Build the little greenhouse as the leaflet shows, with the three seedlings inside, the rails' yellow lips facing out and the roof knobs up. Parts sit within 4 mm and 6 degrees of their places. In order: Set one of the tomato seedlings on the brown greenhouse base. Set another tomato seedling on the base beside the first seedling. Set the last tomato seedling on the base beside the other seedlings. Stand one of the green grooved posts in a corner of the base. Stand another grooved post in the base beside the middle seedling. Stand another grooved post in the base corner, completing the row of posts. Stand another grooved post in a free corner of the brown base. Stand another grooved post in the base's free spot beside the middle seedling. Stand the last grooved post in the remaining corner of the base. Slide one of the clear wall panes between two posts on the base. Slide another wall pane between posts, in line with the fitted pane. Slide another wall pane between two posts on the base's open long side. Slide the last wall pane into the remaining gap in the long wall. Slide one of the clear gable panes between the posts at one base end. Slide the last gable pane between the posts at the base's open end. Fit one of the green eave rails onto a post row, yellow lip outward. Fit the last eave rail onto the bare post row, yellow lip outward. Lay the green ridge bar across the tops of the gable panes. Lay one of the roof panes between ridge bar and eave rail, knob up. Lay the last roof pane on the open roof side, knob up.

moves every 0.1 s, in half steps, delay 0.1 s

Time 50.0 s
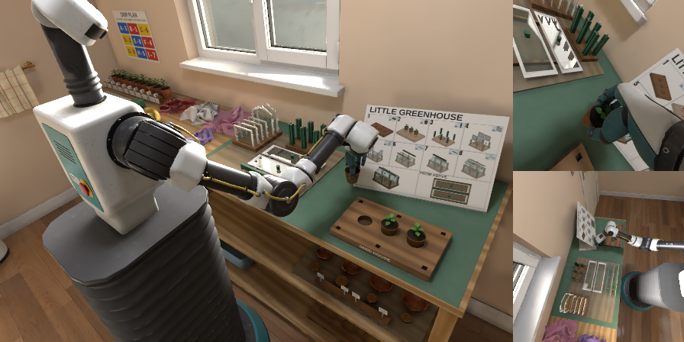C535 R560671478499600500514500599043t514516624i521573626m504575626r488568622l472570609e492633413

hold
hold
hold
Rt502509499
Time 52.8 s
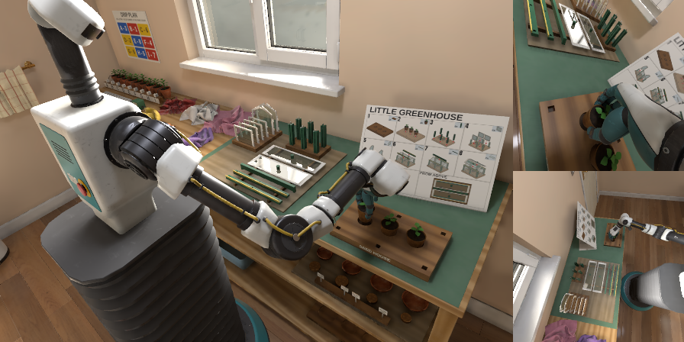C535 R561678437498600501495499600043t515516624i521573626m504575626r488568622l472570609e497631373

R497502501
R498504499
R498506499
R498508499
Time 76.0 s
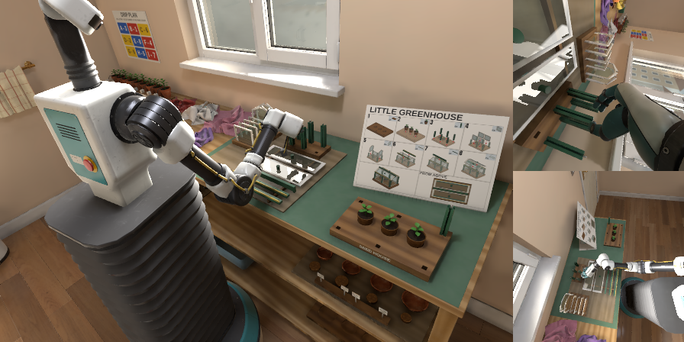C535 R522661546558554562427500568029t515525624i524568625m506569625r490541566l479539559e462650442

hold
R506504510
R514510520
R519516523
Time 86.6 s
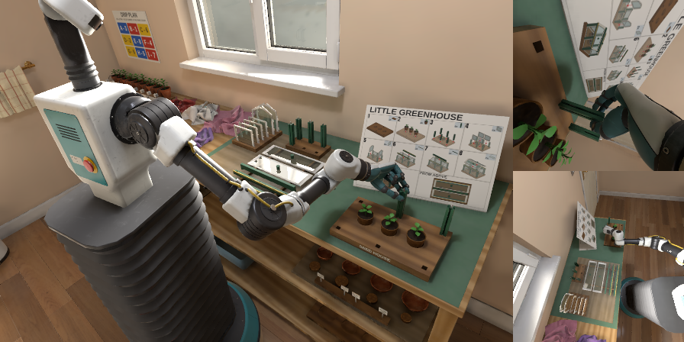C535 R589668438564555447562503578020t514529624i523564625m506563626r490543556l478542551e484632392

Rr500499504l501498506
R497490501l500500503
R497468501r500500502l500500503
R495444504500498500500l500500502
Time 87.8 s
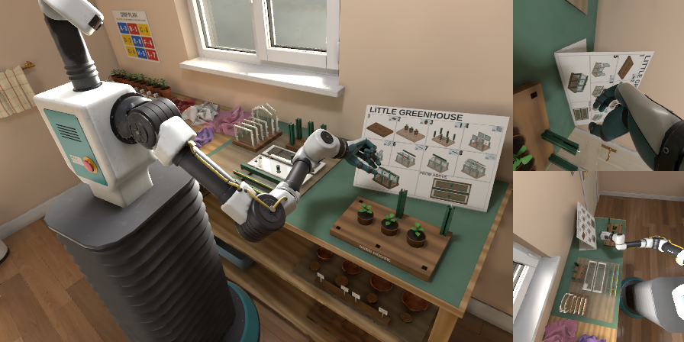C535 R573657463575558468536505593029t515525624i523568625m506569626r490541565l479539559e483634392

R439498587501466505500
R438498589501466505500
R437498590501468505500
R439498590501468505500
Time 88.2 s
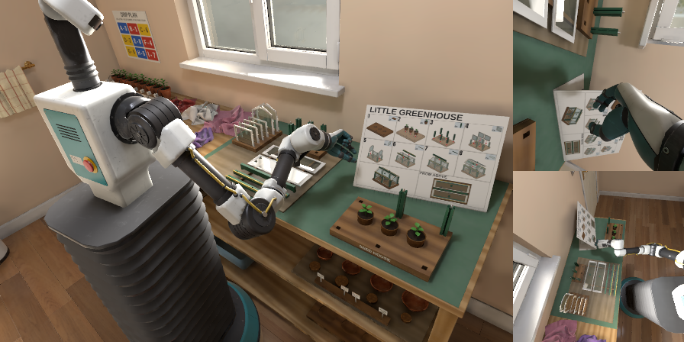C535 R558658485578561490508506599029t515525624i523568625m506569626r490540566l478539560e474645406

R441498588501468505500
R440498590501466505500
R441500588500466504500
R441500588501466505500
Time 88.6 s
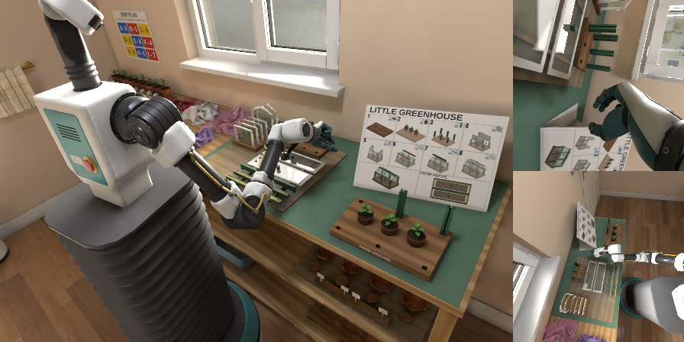C535 R545658505576564509484505599029t515525624i523568625m506569626r490540566l478539560e467650421

R439498587501468505500
R438498589501468505500
R439498590501466505500
R439498590501466505500
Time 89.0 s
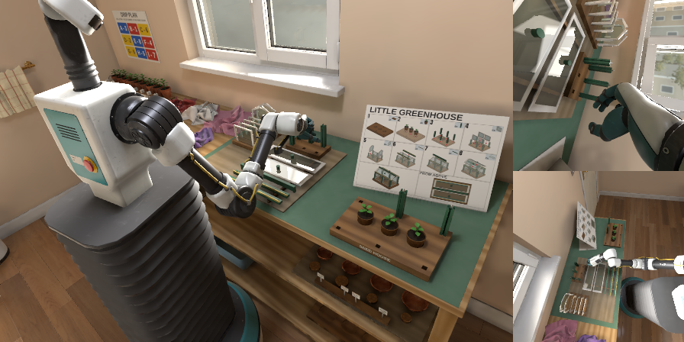C535 R533659525570566527461504592029t515525624i523568625m506569626r490540566l478539560e462651437

R441498588501468505500
R441498588501468505500
R443498585500468504500
R446498579500468504500
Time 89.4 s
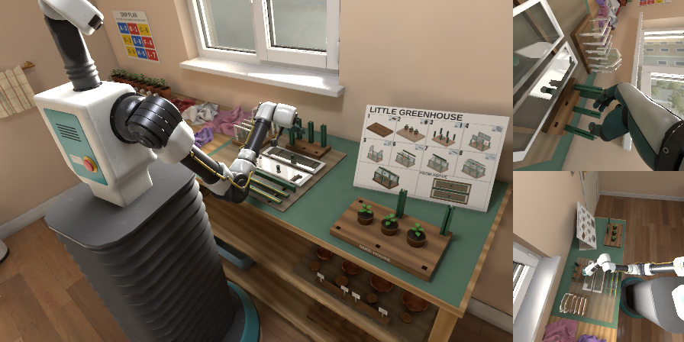C535 R520659545559569542440502580029t515525624i523568625m506569626r490540566l478539560e458648452

R455496568502474504500
R464496553502480504500
R479496527
hold
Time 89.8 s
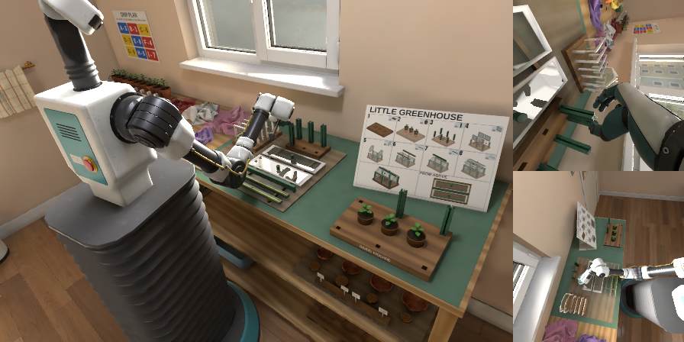C535 R511659559549570552427500569029t515525624i523568625m506569626r490540566l478539560e457643461

hold
hold
R505508508498496499500
R511518516
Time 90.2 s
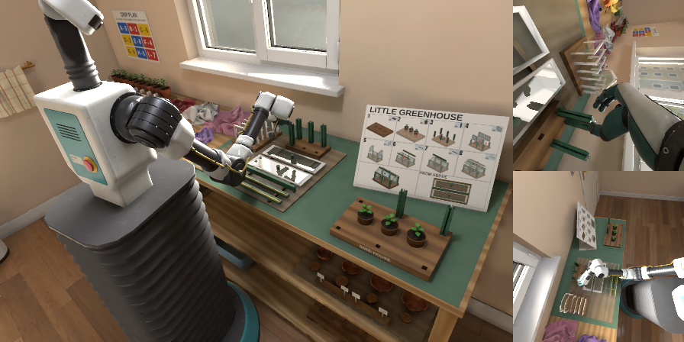C535 R511659559549570552427500568029t515525624i523568625m506569626r490540566l478539560e458643461

R515522521498496499500
R517524519
R514518515
R508514510
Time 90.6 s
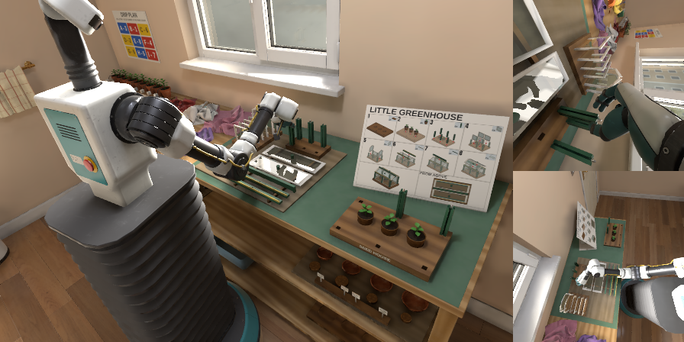C535 R514664563548570553425501566029t515525624i523568625m506569626r490540566l478539560e460640464

R504504505
hold
hold
Rt500505500i500497501m500495500
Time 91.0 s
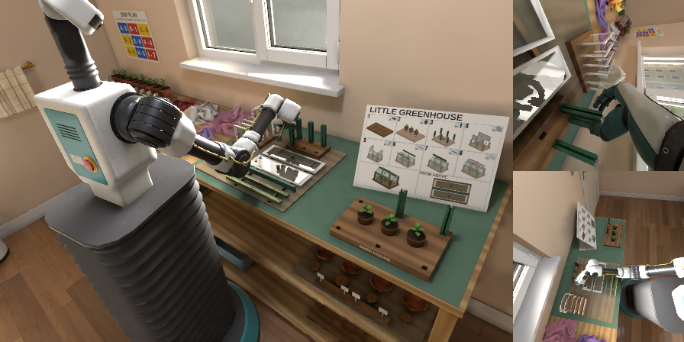C535 R516667564548570553425501566029t515525624i523568625m506569626r490540566l478539560e461639465

hold
Ri500496500m500494500
Rt500504500i500494500m500494500
Rt500504500i500494500m500494500
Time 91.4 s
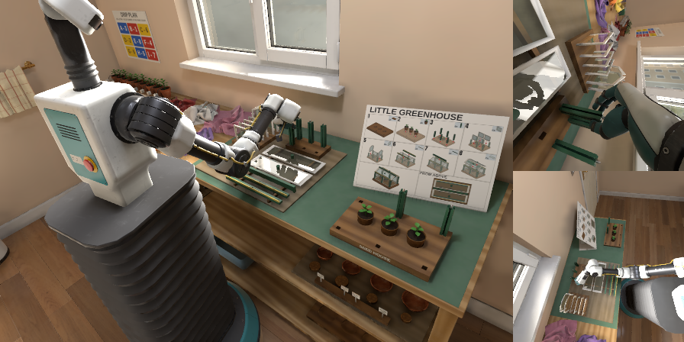C535 R516667564548570553425501566020t515529624i524565626m506563626r490540566l478539560e461639465

Ri500494500m500494500
Rt500501499i500498499m500498499
Rt501506498i500497499m500498498r500500499l500501499
Rt501511497i499496499m500497498r500500497l501500497
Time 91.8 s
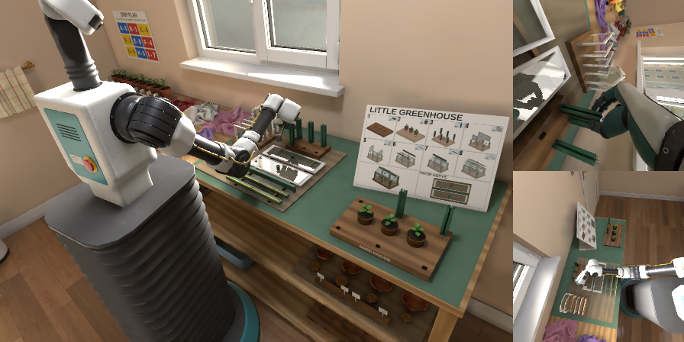C535 R516667564548570553425501566016t515529624i524560626m506560626r490540566l478539560e461639465

Rt501513497i499495499m500495498l501501497
Ri499494498r500500497
Rm500493498r500500497l501500497
Rl500500498
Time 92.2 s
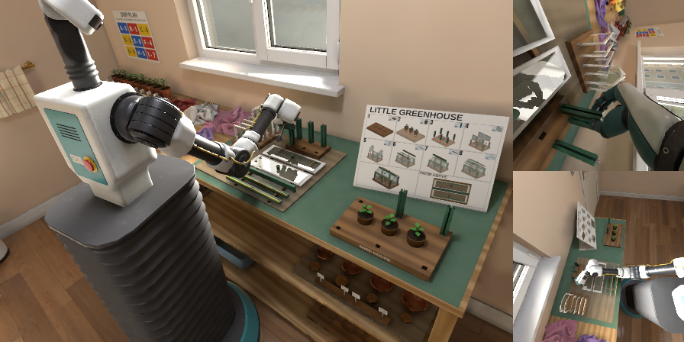C535 R516667564548570553425501566014t515532624i524560626m506560626r490540562l479540557e461639465

Rr500500497l500500498
Rm499494497r500501497l500500498
R497494501
R497478501r500501498l500501498
R499460497500502500500
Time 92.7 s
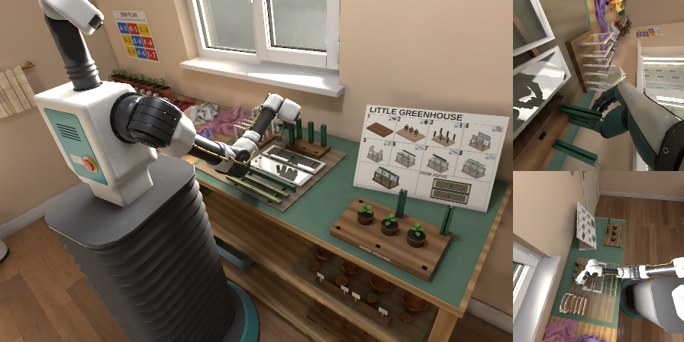C535 R516666564548570553425501566014t515531624i524560626m506559626r490541558l479540553e461639465

R506452478500512500500
R518456455500522500500r500501499l500501499
R527472432501530498500
R534486420501534498500
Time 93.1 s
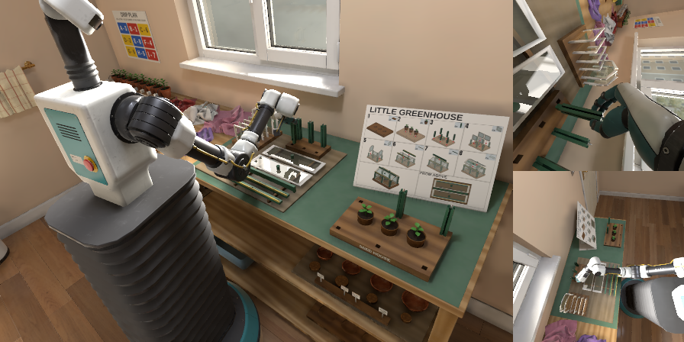C535 R520657556555570546435501576014t515531624i524560626m506559625r490542557l478541552e461642460

R536494412500538500500r499501499
R538494413500540500500
R537494415500540500500
R537494415501538498500
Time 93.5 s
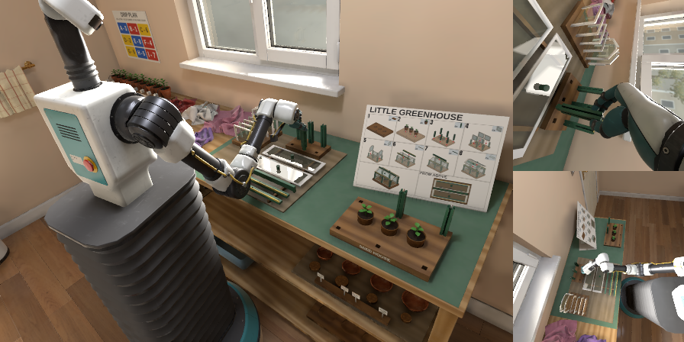C535 R529657536565570529459500591014t515531624i524560626m506559625r490543556l478541551e460649447

R538494413499540497500
R540494414498540499500
R539494416500540500500
R540494414500540500500
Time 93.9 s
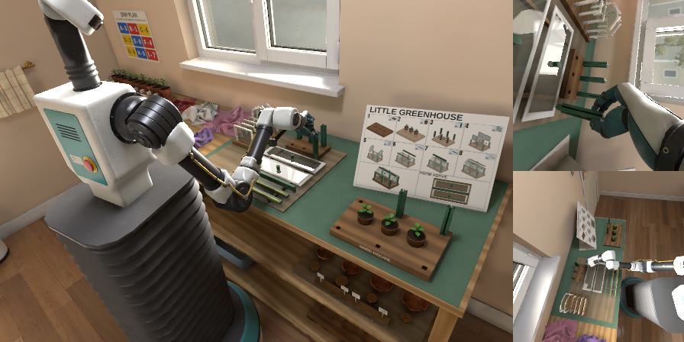C535 R537656520570570512483500599014t515531624i524560626m506559625r490543556l478541551e461651438

R538494413498538499500
R540492414499538497500
R540494414499540497500
R539494416500540500500
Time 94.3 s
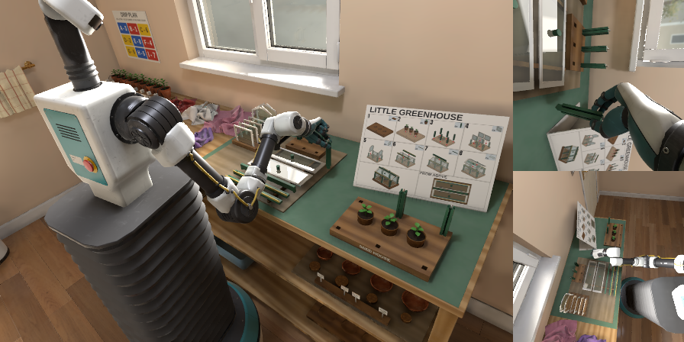C535 R546656500571570492512500599014t515531624i524560626m506559625r490543556l478541551e465651425

R539494416500540500500
R541492415498540499500
R541494415498538499500
R541494412498538499500
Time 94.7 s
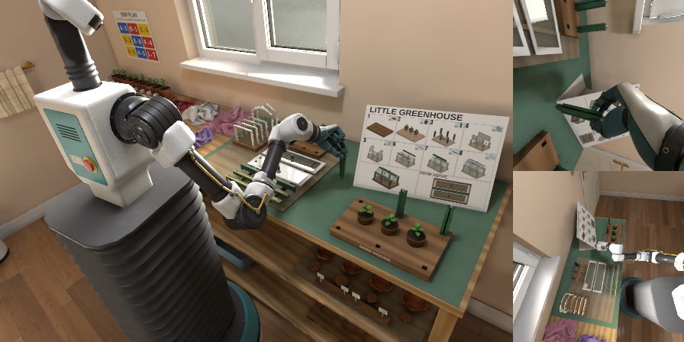C535 R556655479564570469543500590014t515531624i524560626m506559625r490543556l478541551e473647411

R540496414500540500500
R539500419500538500500
R528518442498526499500
R516536465498516499500
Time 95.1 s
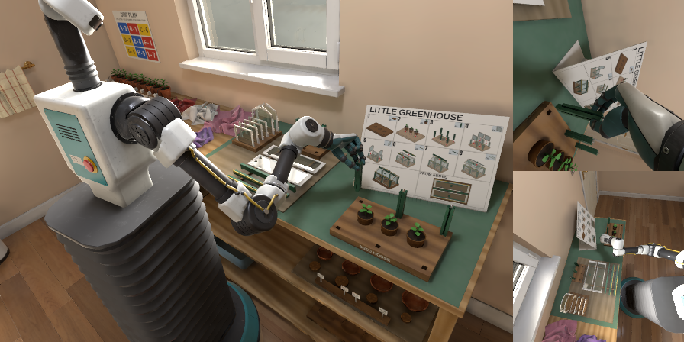C535 R564657462555570454564500577014t515531624i524560626m506559625r490543556l478541551e479641402

R505528484
hold
hold
R496496502500502500500
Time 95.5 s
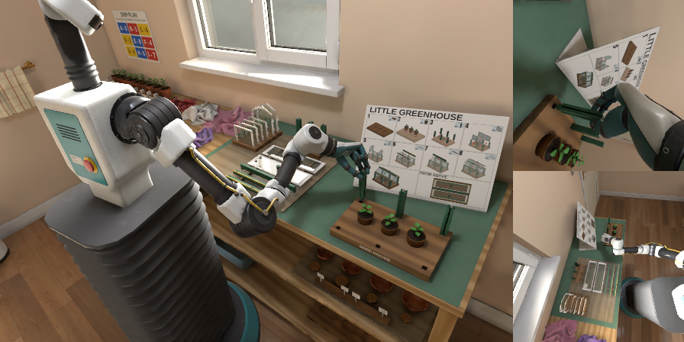C535 R565661460553570452567500575014t515531624i524560626m506559625r490543556l478541551e478642402

hold
hold
hold
R499496502500496500500
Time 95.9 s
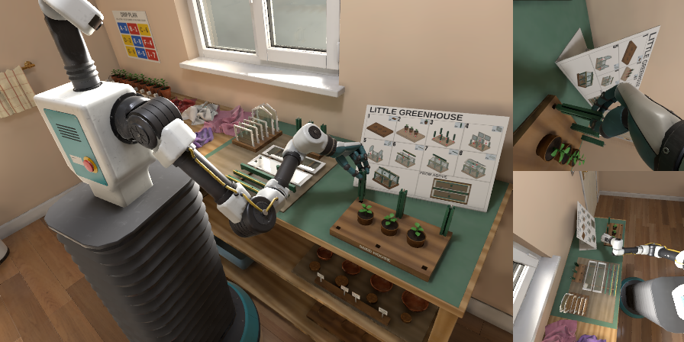C535 R565661460553570452567500574014t515531624i524560626m506559625r490543556l478541551e477642403

R499498502499494502500
R498498499499494502500
R497500501499496502500
R499498502499498502500m500495498
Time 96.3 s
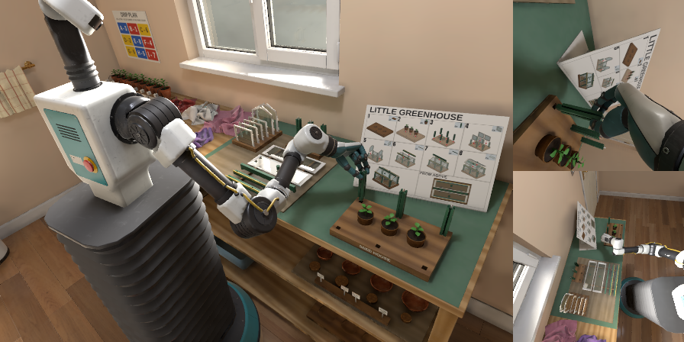C535 R565661460554570453565501576014t515531624i524560626m506559625r490543556l478541551e478641401

R499500502
R497502501
R497506501
R497508501
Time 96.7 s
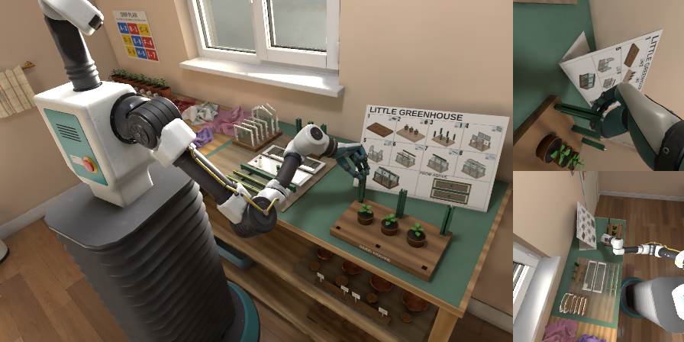C535 R565663460553570453564502577014t515531624i524560626m506559626r490543556l478541551e478642401

R497508501
R498508499
R498508499
R497508501
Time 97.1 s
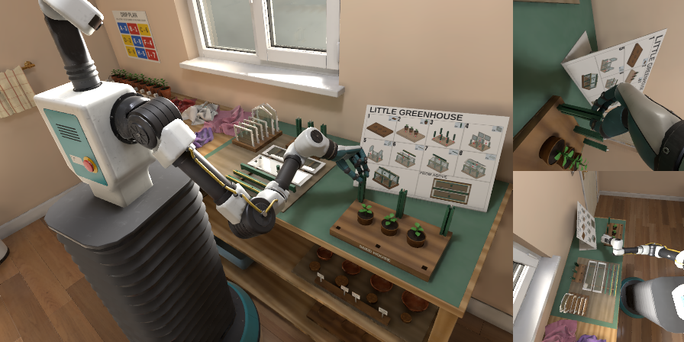C535 R565665460553570453564502577014t515531624i524560626m506559626r490543556l478541551e477642402

R497506501
R497506501
R497506501
hold
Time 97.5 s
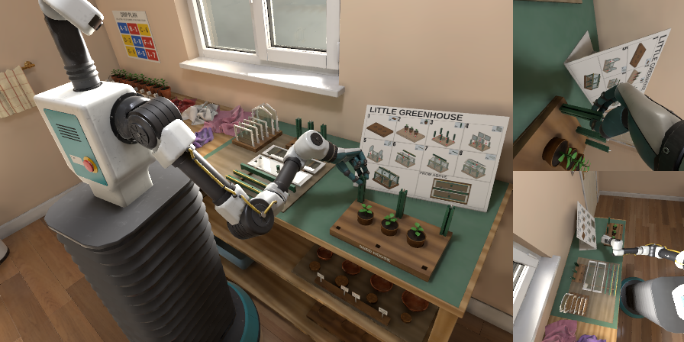C535 R565667460553570453564502577014t515531624i524560626m506559626r490543556l478541551e476643402

hold
R498500499t501509498i499496499m500496499
Rt500503499i500499499m500499499
Rt500499500i500501500m500501500
Rt500497500i500503500m500503500
Rt500495500i500505500m500505500
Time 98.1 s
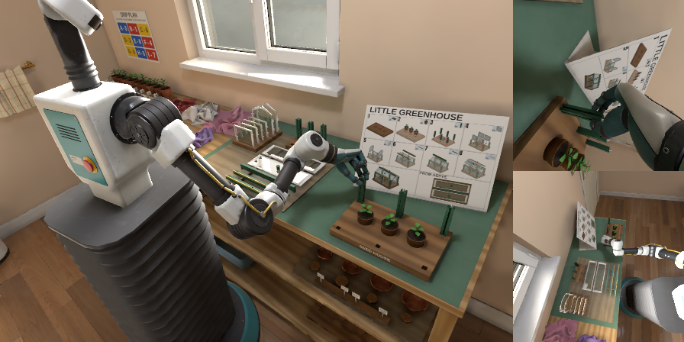C535 R565668460553570453564502577016t514530624i524561626m506561626r490543556l478541551e476643402

R499496502t501492500i500508500m500509500r500500503l500499502
Rt501496500i500506500m500507500r500499504l501498505
Rt500499500m500504500r500498507l500499504
R497492501t500501500
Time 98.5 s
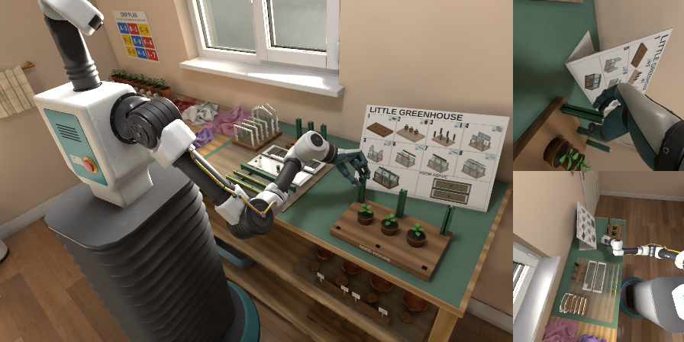C535 R565668460553570453564502577031t515524624i524569626m506569626r490541561l478540555e476643402

R497468501r500501503l500500502
R496446502500498500500m500499500r500500502
R485442521500488500500r500500502l501500502
R471454541500478500500
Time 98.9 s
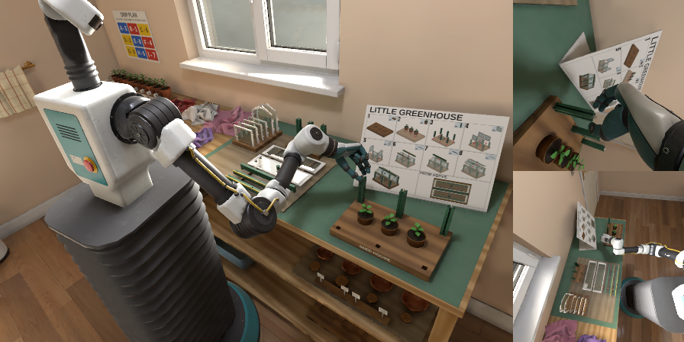C535 R564660462555571455562502579030t515524624i524569626m506569626r490541565l478540557e478641401

R460472560500470500500l501500501
R453492567500466500500r500499501l500500501
R454500570501464498500
R455500571501464498500l500499501
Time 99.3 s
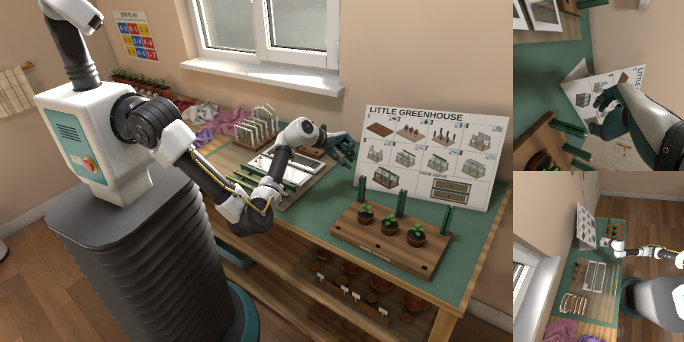C535 R555657476564570470541502591030t515524624i524569626m506569626r490540566l478540559e474645406

R458500570500464500500
R461500570502464501500
R465500570502462501500
R471500569500462500500
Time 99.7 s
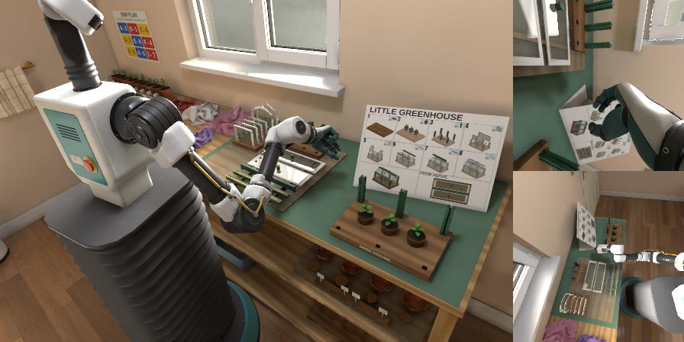C535 R548657492570570488515502599030t515524624i524569626m506568626r490540566l478539559e469649414

R474500566500464500500
R478500568503464499500
R480500569503462499500
R483500567502462501500
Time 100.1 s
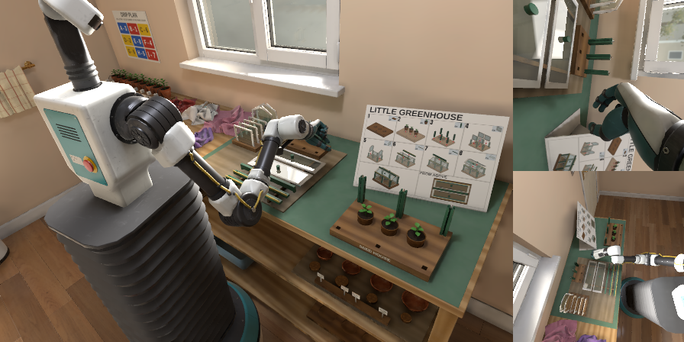C535 R544658505571570505492501600030t515524624i524569626m506568626r490540566l478539559e468650420

R490498568502464501500
R492500568500464500500
R495500567500464500500
R499498567502462501500
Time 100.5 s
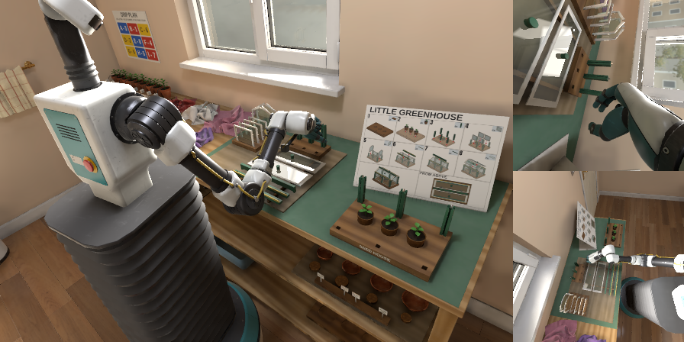C535 R541659521567570524465501594030t515524624i524569626m506568626r490540566l478539559e470648429

R504498568502462501500
R508498565502464501500
R508500565500466500500
R507498562500466500500
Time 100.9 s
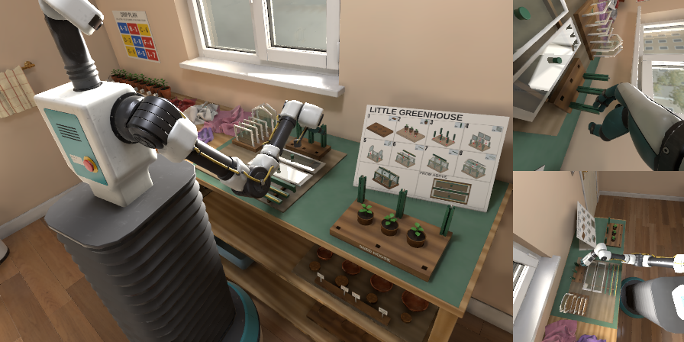C535 R543659536558570542441500581030t515524624i524569626m506568626r490540566l478539559e476642441

R505496550502472501500
R504496537503478499500
R500496519501488498500
hold
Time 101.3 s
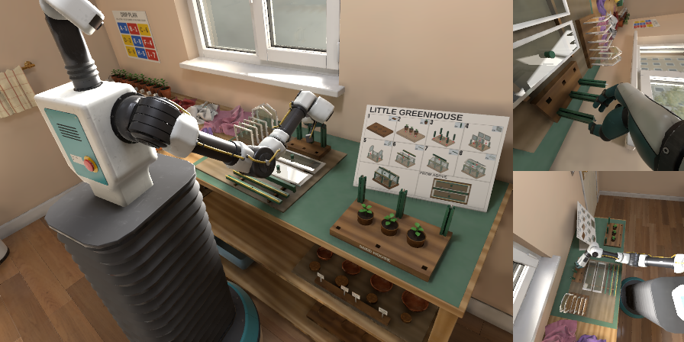C535 R544660547549569552427500569030t515524624i524569626m506568626r490540566l478539559e481633453

hold
hold
hold
R505506508
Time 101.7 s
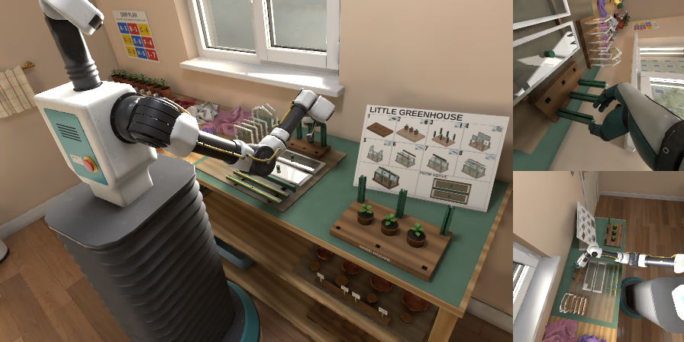C535 R544660547549569552427500568030t515524624i524569626m506568626r490540566l478539559e481632454

R511516516500502500500
R514522520
R517522519
R514518515
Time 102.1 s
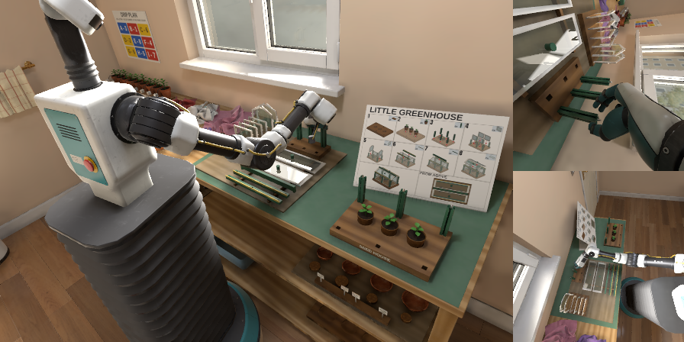C535 R548665550549570552427500569030t515524624i524569626m506568626r490540566l478539559e482627459

R508512510
R501504505
hold
hold
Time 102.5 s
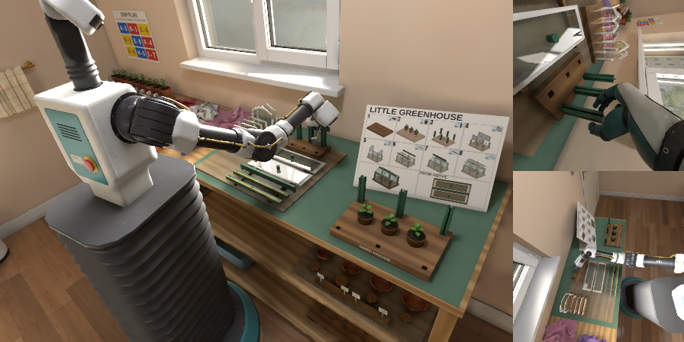C535 R549667552550570552427500569030t515524624i524569626m506568626r490540566l478539559e483624462

Rt500505500i500494500m500494500
hold
Rt500505500i500494500m500494500
Rt500505500i500494500m500494500
Rt500504500i500494500m500494500
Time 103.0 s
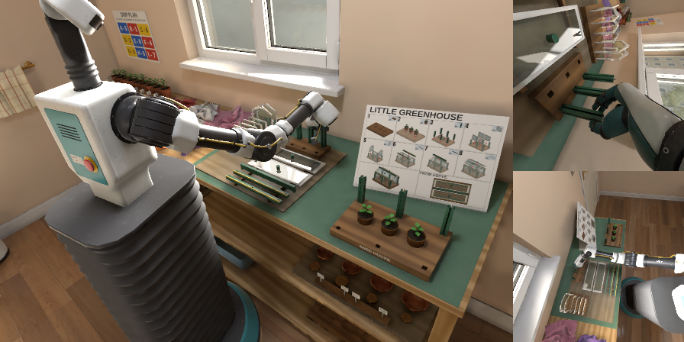C535 R549667552550570552428500569018t515530624i524563626m506562626r490540566l478539559e483624462

Rt499500500i500494500m500499500
Rt500504499i500498499m500498499
Rt501510497i499497498m500496497r500501498l501500499
Rt501514496i499496498m500494497r500500497l501501497
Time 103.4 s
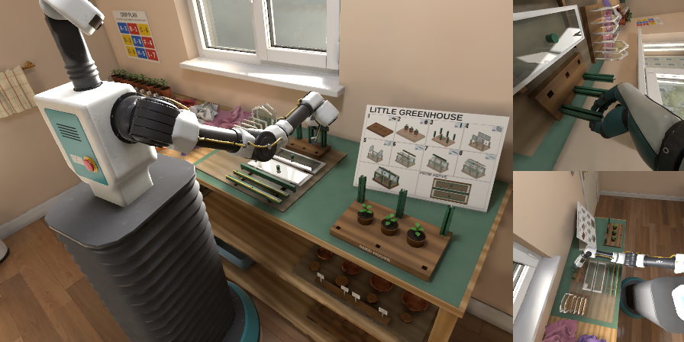C535 R549667552550570552427500569015t515529625i524559626m506560626r490540566l478539559e483624462

hold
Rr500500497l501501497
Ri499494498r500500497
Rl500500498
Rr500500497l500500498
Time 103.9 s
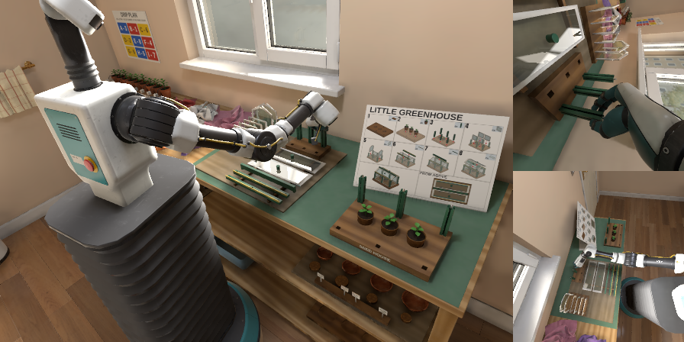C535 R549667552550570552428500569014t515531624i524560625m507560625r490540561l479540555e483624462

hold
Rr500501497l500501498
hold
hold
R497494498t501512497r500501498l500501498
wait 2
Rr500502499
hold
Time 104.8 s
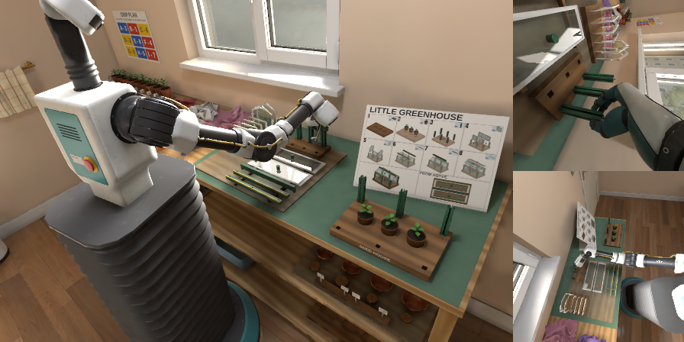C535 R549667552550570552428500569014t515531624i524559625m507560625r490542556l478542551e483624462

R497486498
R497470498
R497456489500504500500
R498450473500510500500
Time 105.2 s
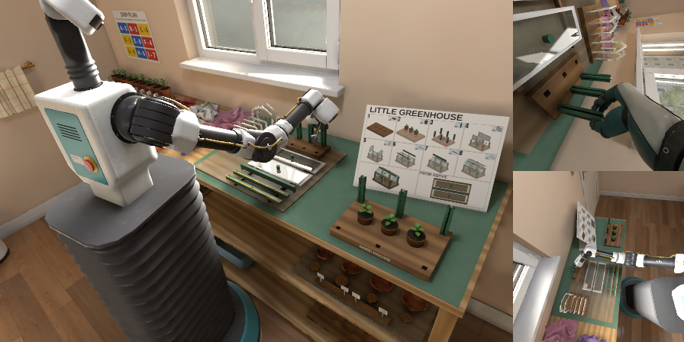C535 R549663552550570552428500569014t515531624i524559625m507560625r490543556l478542551e483625461

R499456448500516500500
R501468421500524500500
R503478406500530500500
R502482403500532500500
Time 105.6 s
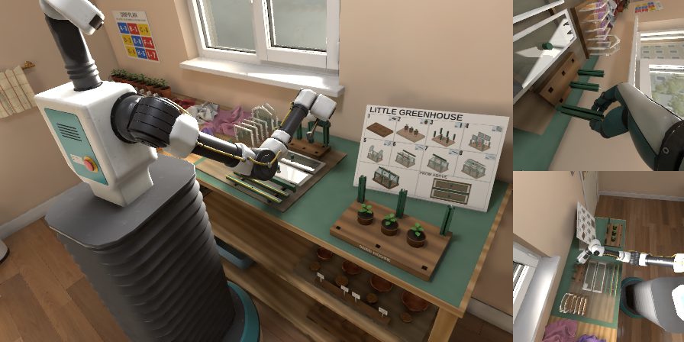C535 R550656539556570544438500579014t515531624i524559625m507560625r490543556l478542551e482633450

R502482403500532500500
R502482403500530500500
R503482402500530500500
R503482402500532500500
